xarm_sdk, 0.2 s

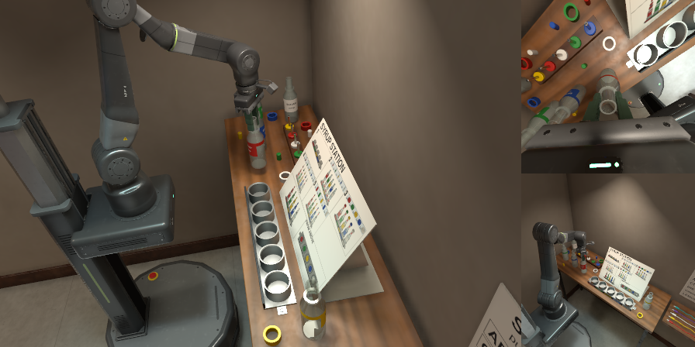R 482 100 201, 0 0 -100, -55 -84 0, 26. Base. Camera 425 -963 892, 4 76 -65, 98 -15 -11
arm.set_servo_cartesian([481.6, 100.3, 201.0, 180.0, 0.0, -33.2])
arm.set_gripper_position(201)
base.move(0.0, 0.0, 0.0)

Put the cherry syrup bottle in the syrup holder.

arm.set_servo_cartesian([474.1, 51.7, 222.5, 179.9, 0.0, -38.7])
arm.set_gripper_position(2)
base.move(0.1, -0.1, 0.0)
